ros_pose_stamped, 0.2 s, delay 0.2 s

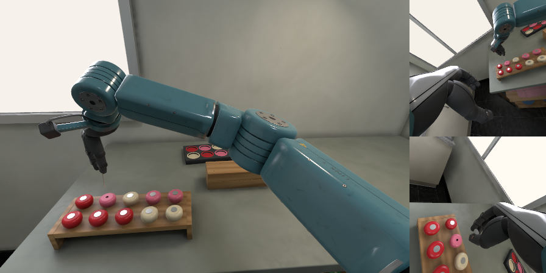R 669 -62 163, 0 0 -100, 99 11 0, 6, tips 15 36 124, 23 57 125, 7 57 124. L 424 116 327, 0 0 -100, -100 0 0, 66, tips 15 -7 124, 21 -87 126, 4 -87 125. Base. Head -34 24. Camera 207 -51 418, 76 -50 -41, -55 -83 0
right_pose: {position: {x: 0.6692, y: -0.0624, z: 0.1631}, orientation: {x: 0.665, y: 0.746, z: -0.001, w: 0.001}}
right_gripper: {position: 0.0060}
right_thumb: {thumb_x: 0.0155, thumb_y: 0.0358, thumb_z: 0.1239}
right_index: {index_x: 0.0232, index_y: 0.0567, index_z: 0.1246}
right_middle: {middle_x: 0.0067, middle_y: 0.0569, middle_z: 0.1244}
left_pose: {position: {x: 0.4237, y: 0.1157, z: 0.3268}, orientation: {x: 0.707, y: -0.707, z: 0.000, w: 0.000}}
left_gripper: {position: 0.0657}
left_thumb: {thumb_x: 0.0151, thumb_y: -0.0065, thumb_z: 0.1245}
left_index: {index_x: 0.0210, index_y: -0.0870, index_z: 0.1256}
left_middle: {middle_x: 0.0042, middle_y: -0.0873, middle_z: 0.1253}
base: {forward: 0.0000, left: 0.0000, turn_left: 0.000}
head: {pan: -0.587, tilt: 0.426}

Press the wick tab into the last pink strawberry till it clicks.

right_pose: {position: {x: 0.6706, y: -0.0567, z: 0.1434}, orientation: {x: 0.669, y: 0.743, z: -0.001, w: 0.001}}
right_gripper: {position: 0.0061}
right_thumb: {thumb_x: 0.0154, thumb_y: 0.0360, thumb_z: 0.1239}
right_middle: {middle_x: 0.0067, middle_y: 0.0569, middle_z: 0.1243}
left_pose: {position: {x: 0.4231, y: 0.1153, z: 0.3273}, orientation: {x: 0.707, y: -0.707, z: 0.000, w: 0.000}}
left_thumb: {thumb_x: 0.0144, thumb_y: -0.0062, thumb_z: 0.1245}
left_index: {index_x: 0.0210, index_y: -0.0866, index_z: 0.1256}
left_middle: {middle_x: 0.0042, middle_y: -0.0878, middle_z: 0.1253}
